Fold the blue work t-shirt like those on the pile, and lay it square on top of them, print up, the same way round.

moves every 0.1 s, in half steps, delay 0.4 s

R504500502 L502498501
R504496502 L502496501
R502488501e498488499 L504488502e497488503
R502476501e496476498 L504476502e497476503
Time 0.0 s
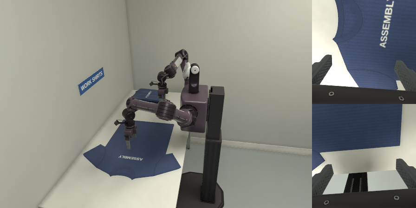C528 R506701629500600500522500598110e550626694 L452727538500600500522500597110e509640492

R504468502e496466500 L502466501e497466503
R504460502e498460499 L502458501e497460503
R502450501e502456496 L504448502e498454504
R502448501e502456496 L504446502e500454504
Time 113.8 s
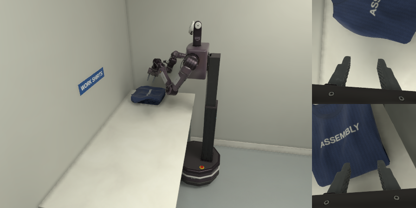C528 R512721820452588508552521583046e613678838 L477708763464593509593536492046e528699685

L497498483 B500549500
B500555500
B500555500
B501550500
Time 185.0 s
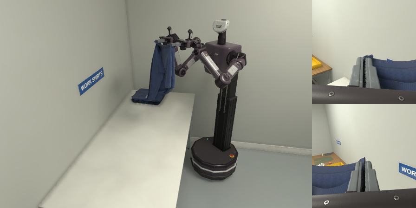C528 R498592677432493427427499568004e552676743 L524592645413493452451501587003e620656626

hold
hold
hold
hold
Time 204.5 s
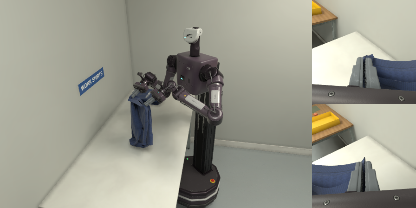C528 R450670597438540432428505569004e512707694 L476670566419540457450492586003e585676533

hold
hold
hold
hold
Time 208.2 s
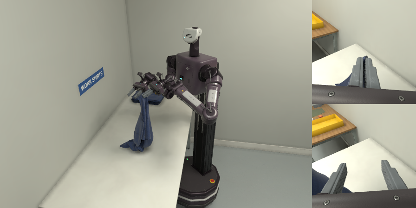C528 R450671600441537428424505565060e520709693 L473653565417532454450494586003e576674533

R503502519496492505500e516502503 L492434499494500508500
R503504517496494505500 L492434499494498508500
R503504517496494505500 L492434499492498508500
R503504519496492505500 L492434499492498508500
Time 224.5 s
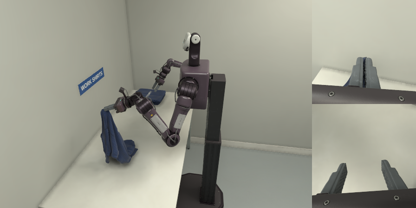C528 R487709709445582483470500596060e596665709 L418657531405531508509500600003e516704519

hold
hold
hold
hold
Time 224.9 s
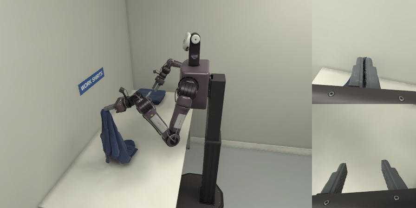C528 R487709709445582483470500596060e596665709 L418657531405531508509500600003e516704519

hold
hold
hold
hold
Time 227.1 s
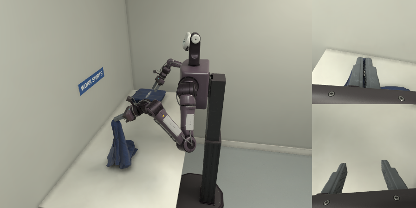C528 R487709709445582483470500596060e596665709 L434672522411544510511500599003e540699496

L550560472498504486500e574478507
L550560472496504485500
L550562472498504486500
L546560475498504486500
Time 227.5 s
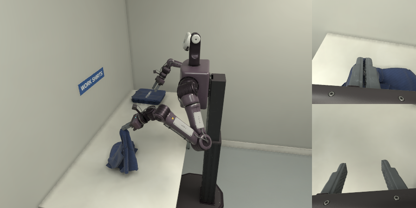C528 R487709709445582483470500596060e596665709 L446684516416553512514500599003e559694494

L544558476498504486500
L540556479498504486500
L538552480499504488500
L532548482498504490500
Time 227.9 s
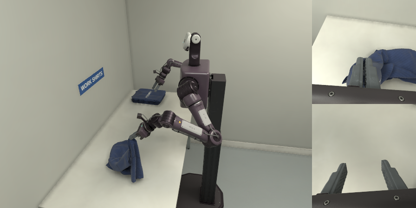C528 R487709709445582483470500596060e596665709 L456698510423562514517500598003e574691498

L529542484498502490500
L525536487500502491500
L520530489499502493500
L512516492
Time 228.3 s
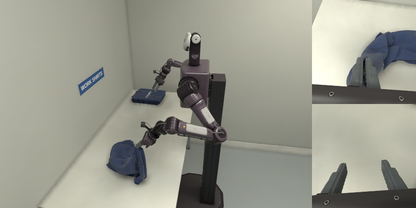C528 R487709709445582483470500596060e596665709 L465710506430570515520500598003e582689503

L506504496
hold
hold
hold
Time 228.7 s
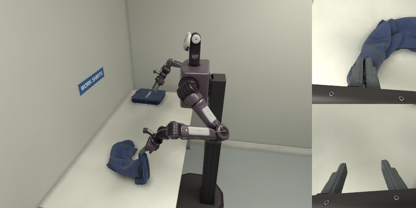C528 R487709709445582483470500596060e596665709 L470719503435574515522500598003e585688505

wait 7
R499502482500502500482
R498504466501504498500
R495506456500504496500
R493508451500504496500
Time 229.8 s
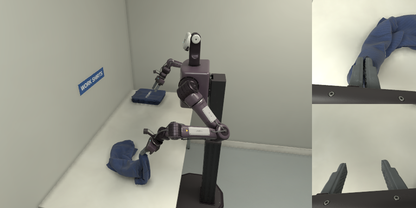C528 R487709709445582483470500596060e596665709 L470719503435574515522500598003e585688505

R492510444502504496500
R492510439502506496500
R490512434500506496500
R488514433500506496500
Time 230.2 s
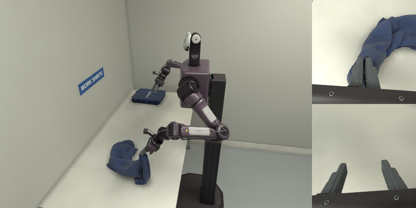C528 R486710703447583485473500596059e595665710 L471719503435574515522500598003e585688505

R492512444502506496500e464452528
R495508456502504496500e464448526
R497506463499502497500e465456519
R496506465499502497500e463474514
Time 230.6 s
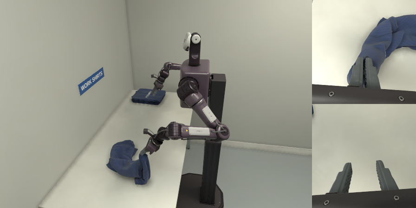C528 R484713690449585487477500597042e591661713 L471719503435574515522500598003e585688505

R496510461500504496500e462526503
R493512453502506496500
R491514446502506496500
R489516436500506496500e435570478
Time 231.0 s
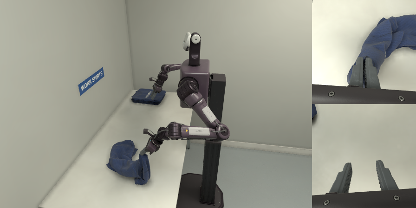C528 R482716680451587490480500598042e583651719 L470719502435574515522500598003e585688505

R486520424501506494500e414556477
R484524414501508492500e395548471
R483524409501508492500e385534464
R483526409501508492500e379508466
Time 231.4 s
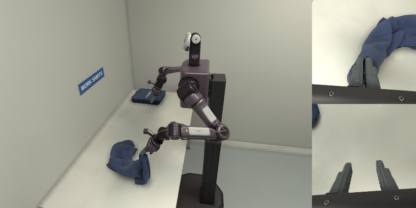C528 R480719670454588492484500599042e573663717 L471719503435575515522500598003e585688505

R485526410501508492500e374480468
R484526412501510492500e373466461
R484528414501510494500e383468443
R483528411501510494500e393476430
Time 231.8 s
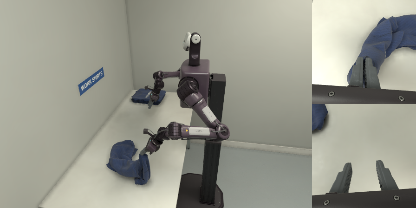C528 R476724652458591495490501600042e552673710 L470719502435575515522500598003e585688505

R484528408499510493500e403478417
R482528407499510493500e414476413
R479528410499510493500e431488408
R478530411499510493500e449506407
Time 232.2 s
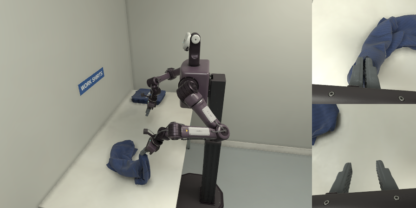C528 R472730632463593499497500600042e524668701 L470719502435574515522500598003e585688505

R480532417499508493500
R481530424498508495500
R483530431498508495500
R484532438500508496500
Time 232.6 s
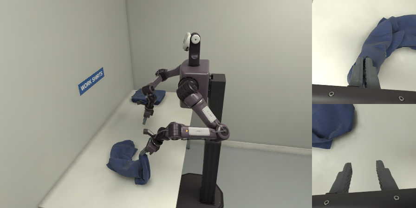C528 R467737612468595502505500600042e506664681 L470719502435575515522500598003e586688505

R483534444500508496500
R484536451497508497500
R483538460497506497500
R484538467499506497500
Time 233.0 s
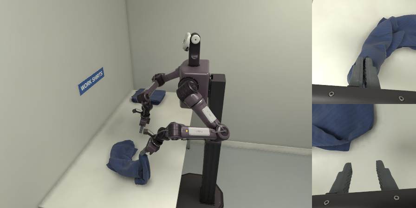C528 R462744594473596504512500599042e500667662 L470719502435574515522500598003e586688505

R484538473499506497500
R484538477498504499500
R486536483498504499500
R490524489
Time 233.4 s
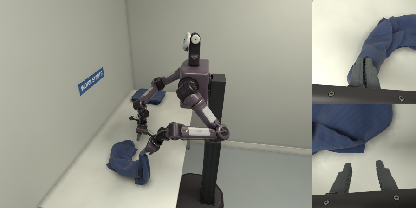C528 R458753583477597505518499598042e499670648 L470719502435574515522500598003e586688505

R495510496
hold
hold
hold
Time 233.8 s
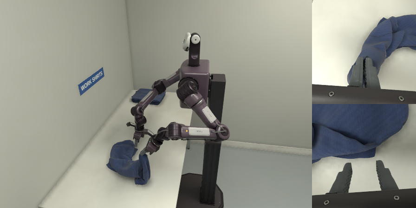C528 R454762577480598505522499598042e501671638 L470719502435574515522500598003e586688506

hold
R503498503
hold
R503498503
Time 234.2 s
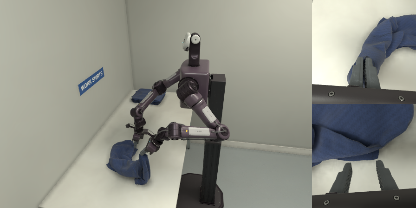C528 R453763576479598505522500598042e501672636 L470719502435574515522500598003e586688506

hold
hold
hold
R504502502 L504502502
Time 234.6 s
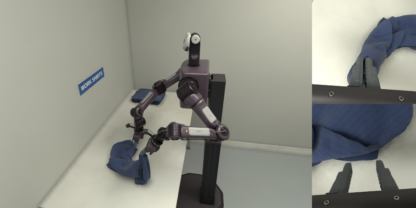C528 R453763577479598505522500598042e501672636 L470719502435574515522500598003e586688506

R504516502e502516495 L504514502e497516497
R504532502e501534494 L502530501e497534497
R502540501e501542494 L502540501e497542497
R499538502e500540496 L502540501e497542497
R501532503e499536497 L504532502e496538494
R503516503e499522497 L504516502e496522494
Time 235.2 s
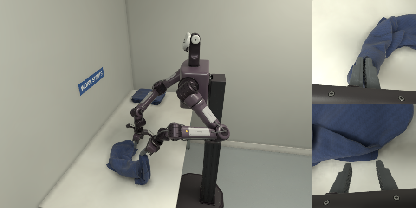C528 R453765577479598505522500598042e501673636 L471721502435574515522500598003e586689506

R504502502
hold
hold
hold
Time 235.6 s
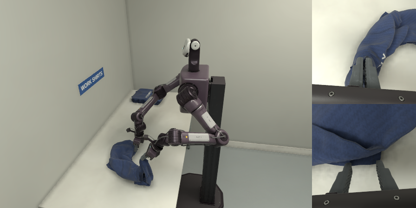C528 R453774577480598505522500598042e501682636 L470730502435574515522500598003e586698506

hold
R498504505
R491508509498502499500
R491512509
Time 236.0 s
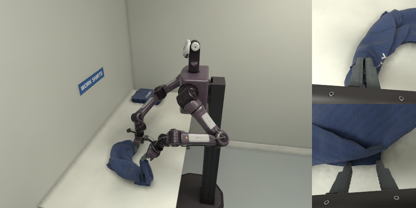C528 R453774577479598505522500598042e501683637 L471730502435574515522500598003e586699505

R492514508
R496512505
R498510504
hold
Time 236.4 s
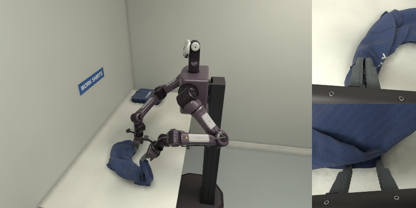C528 R451776578480598504523500597042e501683636 L471730502435574515522500598003e586699505

hold
hold
hold
R500496500500500496500
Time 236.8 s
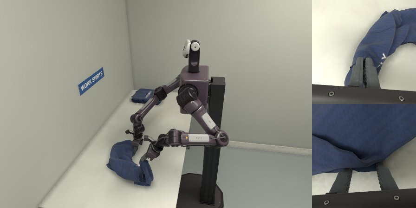C528 R450778579480598504523500597042e502684635 L471730502435574515522500598003e586699505

R499492497499500493500
hold
hold
hold
L503498503
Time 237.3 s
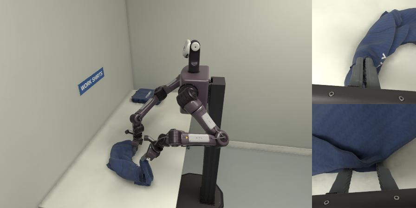C528 R450778578482598504523500597042e502683634 L471730502435574515522500598003e586699505

hold
hold
R504498502498500499497
hold
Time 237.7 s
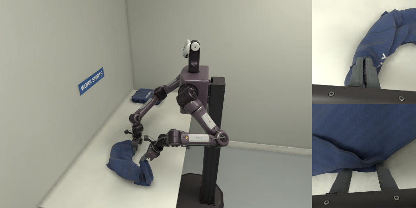C528 R450778578483598504523500597042e502683633 L471730502435574515522500598003e586699506

hold
R502498501500500500496
R501498503500500500497
hold
R504498502502500501497
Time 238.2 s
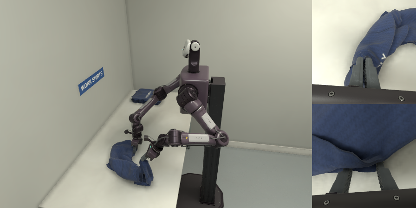C528 R450778578484599503523500597042e502683634 L470731502435574515522500598003e586699506

R504498502
R504498502500500500497
hold
R502498501500500500497
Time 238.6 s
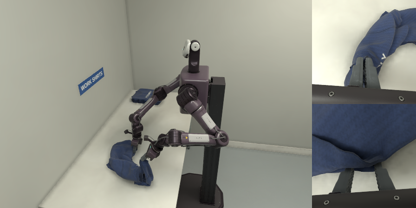C528 R450778578484599503523500597035e502683634 L470731502435574515522500598003e586699506

hold
R502498501500500500497
hold
R504498502499500502497
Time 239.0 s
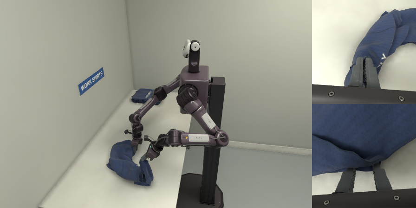C528 R450777578484599504523500597029e502683633 L470730502435574515522500598003e586699506

hold
R503498503500500500497
hold
R502498501500500500497
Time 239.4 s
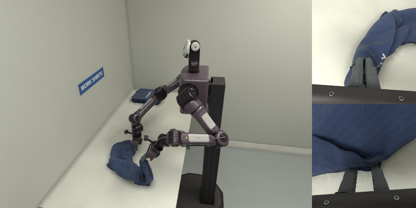C528 R450778578484599504523500597024e502683633 L470731502435574515522500598003e586699506

hold
R502498501500500500497
hold
R504498502500500500497
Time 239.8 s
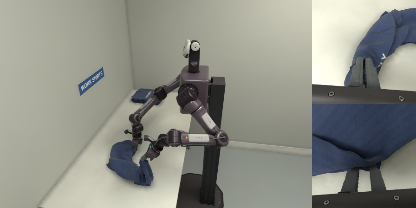C528 R450777578484599504523500597018e502683633 L470730502435574515522500598003e586699506

hold
R503498503500500500497
hold
hold
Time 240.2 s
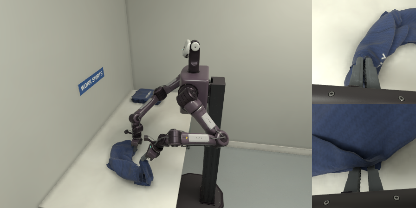C528 R450777578484599504523500597012e502683633 L470731502435574515522500598003e586699506

R502498501
hold
hold
hold
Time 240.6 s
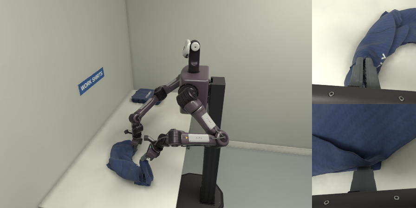C528 R450777578484599504523499597000e502683633 L470730502435574515522500598003e586699506

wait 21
R504492502498498499540
R504486502496498498540
R502488501498500499540
R502496501500500500540
R504498502500500500536
hold
hold
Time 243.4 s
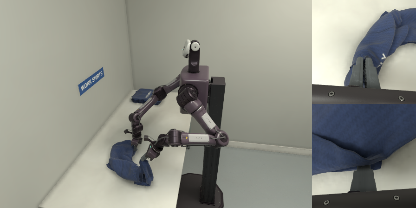C528 R450776578484599503522501598000e501682634 L470731502435574515522500598003e586699506

hold
R503498503 L503498503
R503498508 L503498508 B500502500
R505498513 L505498513 B500506500
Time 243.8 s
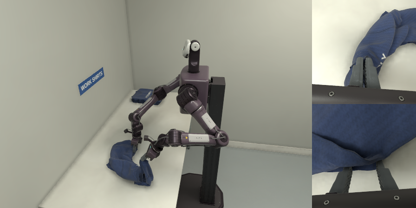C528 R450776578485599503522501598042e501682634 L470731502435574515522500598003e586699506

R506498516 L507498518 B500509500
R506500520 L509500519 B500511500
R508500526 L509500524 B500513500
R509498528 L507498529 B500514500
R509498530 L509498530 B500514500
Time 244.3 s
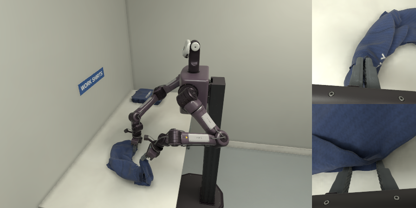C528 R450776579485599503522501598042e501683635 L470730503435574515522500598003e586699505

R509498530 L509498530 B500514500
R507498527 L509498528 B500513500
R507498523 L509498524 B500511500
R506500520 L506498520 B500509500
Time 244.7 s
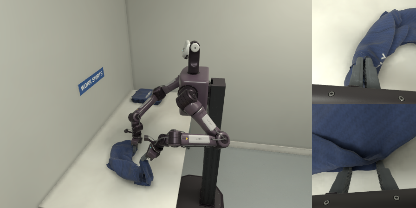C528 R450776578485599503522501598042e500684636 L470731502435574515522500598003e586699503

R506500516 L506498516 B500507500
R504498511e498494505 L504498511 B500505500
hold
hold
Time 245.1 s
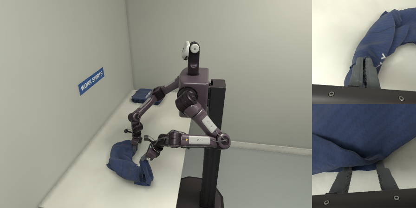C528 R450776578485599503522501598042e499685637 L471731502435575515522500598003e587699501

hold
hold
hold
R498506499500500496500
